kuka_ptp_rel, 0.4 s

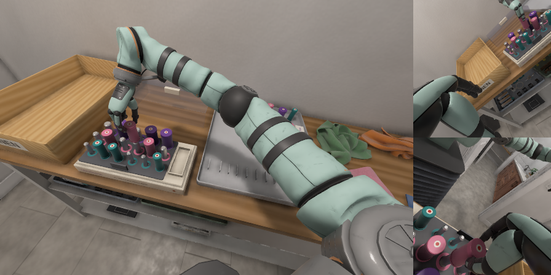R joints 93 28 -50 55 -113 122 60, 558 -18 970, 2 -1 -100, -61 79 -2, 16, tips 13 19 104, 13 58 105, 6 37 55. L joints -24 102 57 99 141 -87 11, 439 432 1094, 0 0 -100, -87 50 0, 81, tips 13 10 103, 18 -89 104, 3 -90 105. Torso joints 182. Base. Head -27 37. Camera 177 -37 1298, 58 -37 -73, -44 -89 9

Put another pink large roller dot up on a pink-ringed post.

R: PTP_REL {A1 -2.56, A2 -0.69, A3 -0.37, A4 0.36, A5 -0.27, A6 -2.58, A7 0.14}
R: GRIP(0.8)
